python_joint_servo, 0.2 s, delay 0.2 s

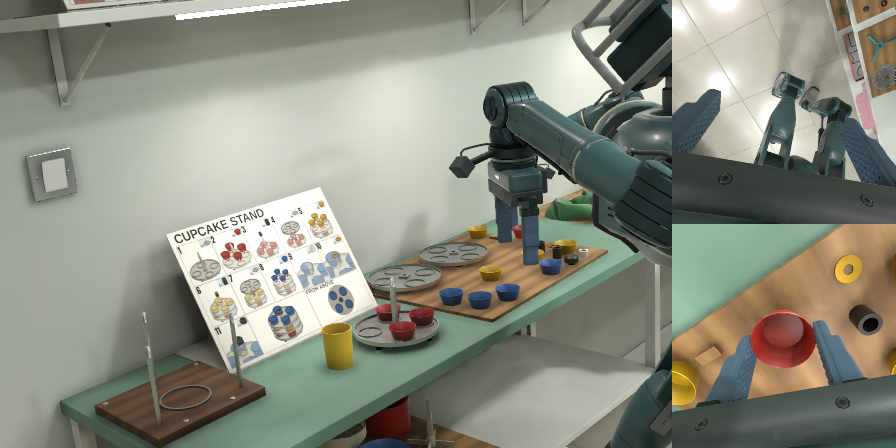R joints 56 102 -81 76 -77 69 -64, 255 -682 55, -1 1 -100, -59 81 1, 53. L joints 126 68 -93 126 -61 106 -104, 311 268 302, 0 0 -100, 26 -97 0, 110. Torso joints 385. Base. Camera 366 1520 689, 16 -95 -26, -98 -14 -10
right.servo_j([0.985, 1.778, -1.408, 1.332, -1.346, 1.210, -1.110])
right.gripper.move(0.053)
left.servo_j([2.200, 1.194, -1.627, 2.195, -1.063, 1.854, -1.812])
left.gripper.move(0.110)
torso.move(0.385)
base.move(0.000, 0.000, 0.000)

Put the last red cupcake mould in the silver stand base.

right.servo_j([1.006, 1.782, -1.192, 1.551, -1.449, 1.403, -0.819])
right.gripper.move(0.046)
left.servo_j([2.200, 1.193, -1.628, 2.194, -1.063, 1.854, -1.812])
